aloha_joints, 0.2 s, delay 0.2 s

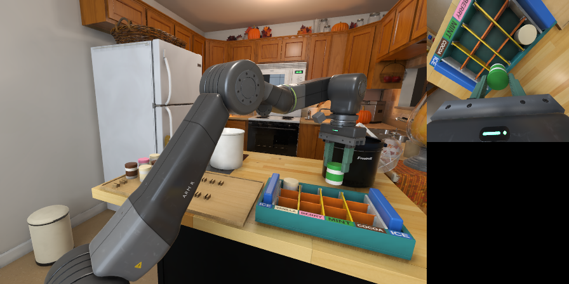R joints 0 47 33 0 100 14, 707 -62 141, 0 0 -100, 24 97 0, 46. Torso joints 357. Base. Camera 66 -331 337, 56 80 -22, 82 -57 2
[-0.004, 0.821, 0.577, 0.004, 1.740, 0.247, 0.42, 0.357, 0.000, 0.000, 0.000]

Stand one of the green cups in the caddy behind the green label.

[-0.003, 0.818, 0.618, 0.004, 1.702, 0.247, 0.39, 0.357, 0.000, 0.000, 0.000]
